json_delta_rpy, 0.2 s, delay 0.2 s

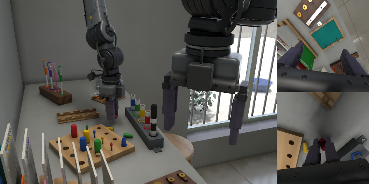R 108 -395 35, 0 0 -100, -100 -8 0, 17. L 463 -13 239, 0 0 -100, 0 100 0, 94. Base. Camera 860 63 442, -85 -40 -34, -43 90 1

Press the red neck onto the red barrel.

{"right": {"position": {"x": 32.3, "y": 32.7, "z": 11.0}, "rotation": {"roll": -0.1, "pitch": -0.1, "yaw": 2.5}, "grip": 0.00}}
